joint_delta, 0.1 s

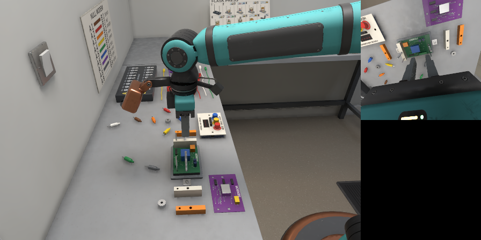R joints -3 -3 104 0 79 -18, 628 32 950, 0 -1 -100, -37 93 -1, 25. Base. Camera 422 576 1372, 31 -77 -56, -94 -35 -4

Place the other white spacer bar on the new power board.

R434486547503468566500 B500500500
